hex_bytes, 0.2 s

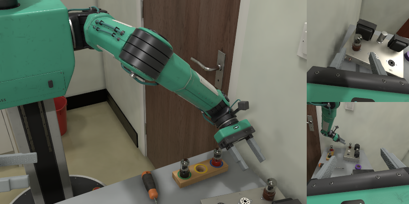R -242 421 438, 97 7 23, 24 -36 -90, 110. L 283 639 688, 45 50 -75, -86 1 -51, 58. Camera 768, 0 53 85, 100 1 0

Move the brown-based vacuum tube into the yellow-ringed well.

8008008008008008000007957B092D8457357C3790
